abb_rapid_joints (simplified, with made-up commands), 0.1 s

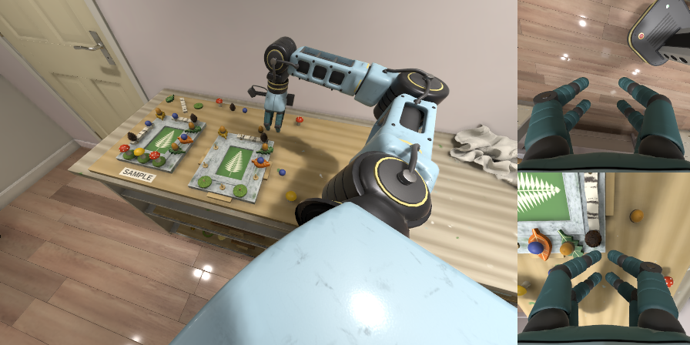R joints 102 89 -97 104 -88 95 -102, 404 -457 948, 0 1 -100, 46 -89 0, 7, tips 18 -10 131, 19 13 130, -19 10 130, -19 -11 130. L joints 123 105 -109 130 93 -106 66, 311 400 970, 0 0 -100, -78 -63 0, 39, tips 19 27 131, 19 -28 131, -19 -28 131, -19 28 131. Torso joints 651. Base. Head -47 53. Camera 103 -54 1343, 41 -44 -80, -73 -68 0
T_ROB_R: MoveAbsJ [102.0,89.2,-96.9,104.3,-88.3,94.6,-102.0], v10, fine, tool0;
T_ROB_R: g_MoveTo 7.3;
T_ROB_R: Set_thumb [18.2,-10.5,130.5];
T_ROB_R: Set_index [18.6,13.0,130.2];
T_ROB_R: Set_middle [-18.6,10.0,130.5];
T_ROB_R: Set_ring [-18.6,-10.6,130.4];
T_ROB_L: MoveAbsJ [123.2,105.2,-108.5,130.4,92.7,-105.9,65.9], v10, fine, tool0;
T_ROB_L: g_MoveTo 39.2;
T_ROB_L: Set_thumb [19.0,27.5,131.2];
T_ROB_L: Set_index [18.6,-27.9,131.1];
T_ROB_L: Set_middle [-18.6,-27.8,131.0];
T_ROB_L: Set_ring [-18.6,28.1,130.7];
Set_torso [651.4];
Set_base [0.0,0.0,0.0];
Set_head [-47.0,53.2];

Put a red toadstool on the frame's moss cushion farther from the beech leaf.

T_ROB_R: MoveAbsJ [101.1,91.3,-95.9,96.4,-89.3,95.0,-110.0], v400, fine, tool0;
T_ROB_R: g_MoveTo 42.7;
T_ROB_R: Set_thumb [18.1,-29.5,130.6];
T_ROB_R: Set_index [18.6,29.0,131.2];
T_ROB_R: Set_middle [-18.6,28.7,131.4];
T_ROB_R: Set_ring [-18.6,-28.5,131.4];
T_ROB_L: MoveAbsJ [123.2,105.2,-108.6,130.4,92.6,-105.8,65.9], v10, fine, tool0;
T_ROB_L: g_MoveTo 39.4;
T_ROB_L: Set_thumb [19.0,27.7,131.2];
T_ROB_L: Set_index [18.6,-28.1,131.5];
T_ROB_L: Set_middle [-18.6,-27.4,131.0];
T_ROB_L: Set_ring [-18.6,28.2,130.6];
